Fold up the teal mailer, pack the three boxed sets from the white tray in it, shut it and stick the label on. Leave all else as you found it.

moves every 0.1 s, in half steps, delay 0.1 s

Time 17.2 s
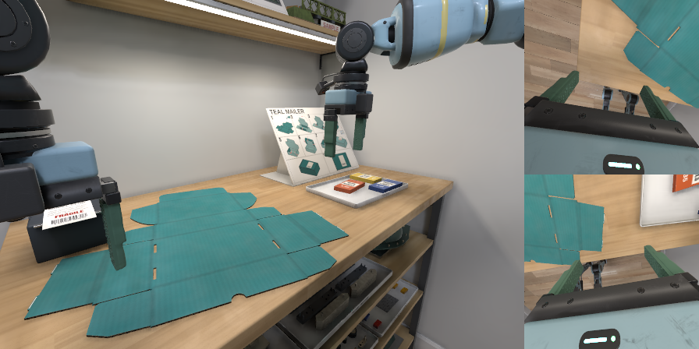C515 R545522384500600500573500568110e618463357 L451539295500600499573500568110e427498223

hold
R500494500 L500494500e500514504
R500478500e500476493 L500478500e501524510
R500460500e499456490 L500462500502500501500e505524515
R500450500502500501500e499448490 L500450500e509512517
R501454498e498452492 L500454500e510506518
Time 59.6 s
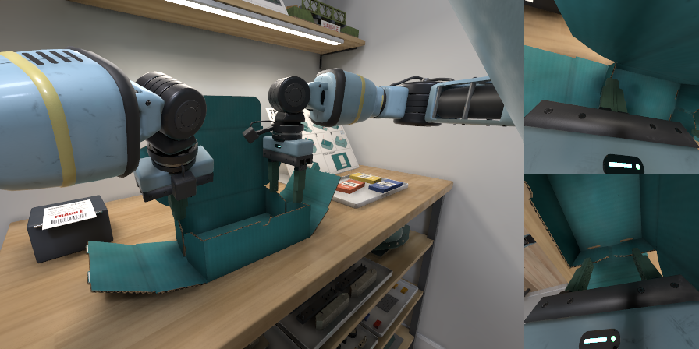C515 R513546381498600502441498580071e589497393 L460543351484589542580487559013e433503258

L443468443512498491505e465492407
L433488437512500491500e469504395
L430496435512500491505
L428502434510498492500
L430502435510498492505
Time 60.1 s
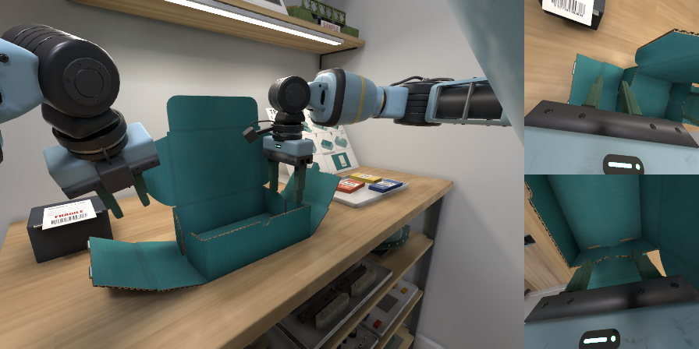C515 R513546381498600502441497580071e589497393 L446537337490585552578474557030e427503237

L430502435510500492500
L432506438509500493503
L447530457511498493500e508508423
L464560478512498491500e510518448
L483582501511500493500e509530477
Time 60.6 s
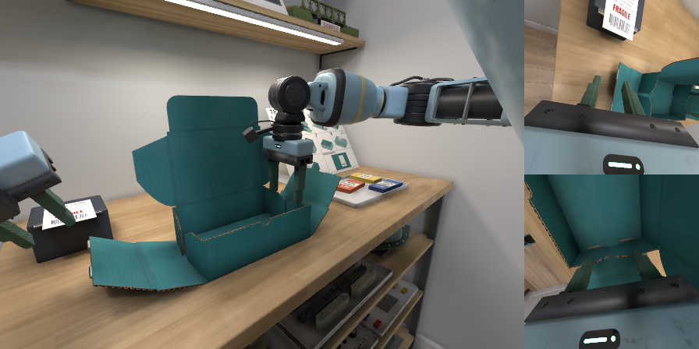C515 R513546381498600502441497580071e589497393 L428539320495580560575463555038e427505211

L500586516509500493500
L506558513
L501520505503498499503
hold
hold
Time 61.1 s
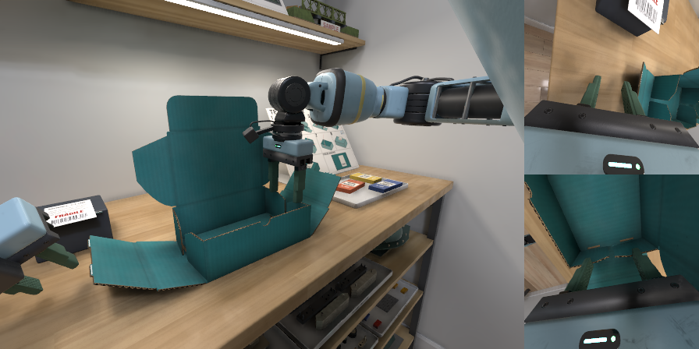C515 R513546381498600502441497580071e589497393 L427555322499576565572456553041e428512209

hold
hold
L533490522504500493514
L564474541508498486526
L570448547512498484500
L566432546513500482507
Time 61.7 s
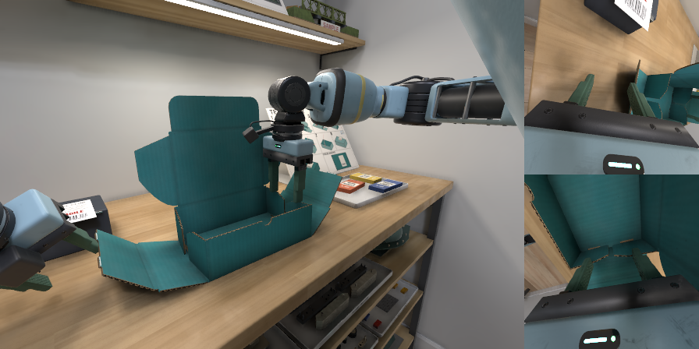C515 R513546381498600502441497580071e589497393 L435551327503573568569449552067e428513213

L569434553515502479500e494494541
L579454559515502479500e497504552
L583480564514500480500e503520558
L585506565513500482500e510534562
L579534559509500489500
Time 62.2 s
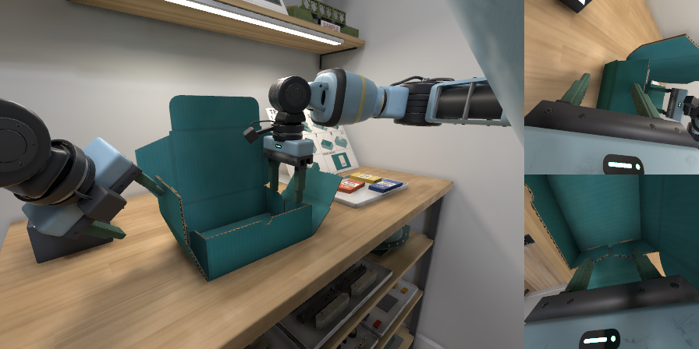C515 R513546381498600503441497580070e589497393 L453538340514563577559433544074e427514224

L568554550502500497487
L538546530491502511500
L511528509481502524486
L497516501477500531500
L496518500476500532495
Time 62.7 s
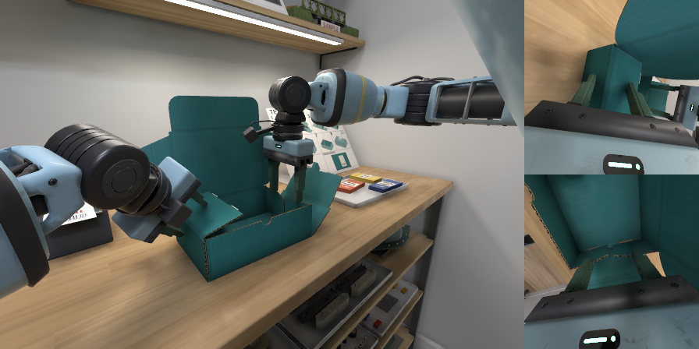C515 R513546381498600503441496580070e589497393 L467547350510567574563438547054e431520241

L496516500477500531500
L496514500477500531496e505468550
L497514501475500530500
L497514501475498530493
L497518501477498531500
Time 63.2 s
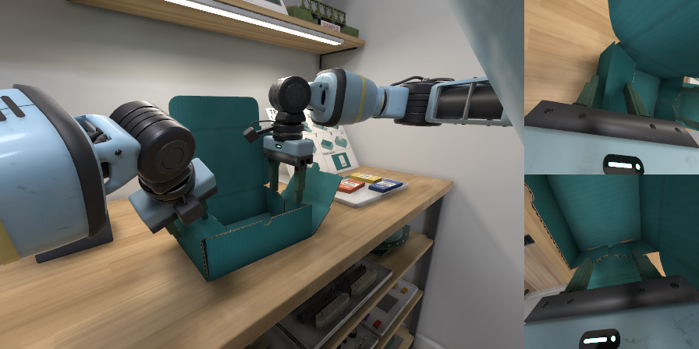C515 R513546381498600503441497580070e589497393 L467550350492580560576466556046e432514251

L494524499477500531495
L495530497479500527500
L495530497482500522500
L494530499487500513500
L496526500494500506486
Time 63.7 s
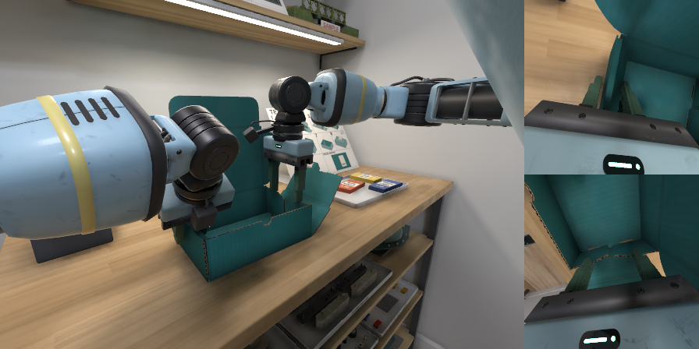C515 R513546381498600503441497580070e589497393 L466556349470585544580497560034e437511263

L495518497e499500497
L490508494500500500492
L486504492
L485504491
L489504496499498502492
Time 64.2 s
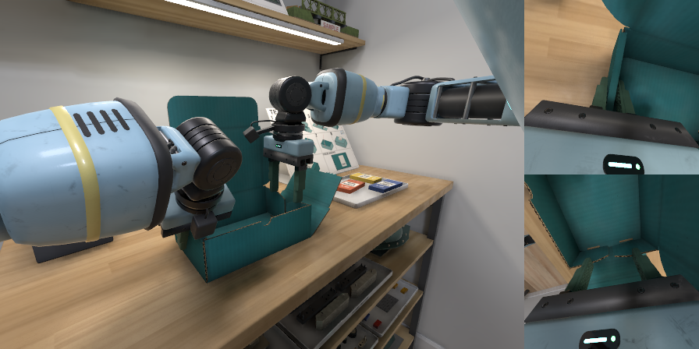C515 R513546381498600503441497580070e589497393 L465559348469585543581499559015e436511262

L490502497499498502494
hold
R502516501
L496508500
L496520500
L496530500
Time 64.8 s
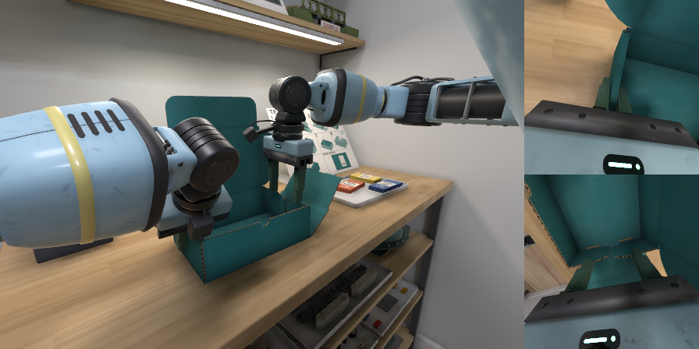C515 R513546381497600503441496581070e589497393 L464559348468584543580500560009e436511262

L496532500
L496532500
hold
hold
hold
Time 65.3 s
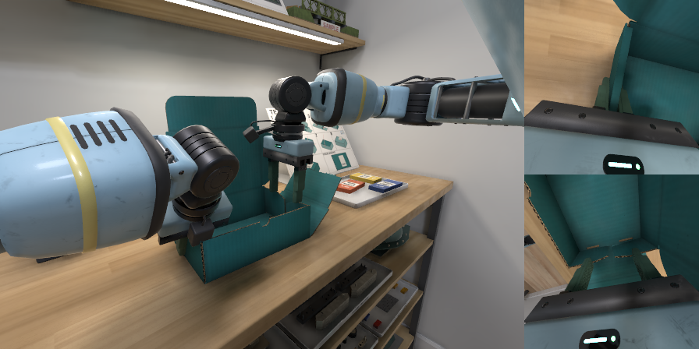C515 R513546381498600503441496581070e589497393 L464561348469585542580500560010e437512262

R505484503495512504500 L495514501502500501495
R506454506492526509500 L495506501502500501495
R506430506492532514500 L495504501503500502495
R507428504491534515500e536472503
R511442509491534515500 L496504502
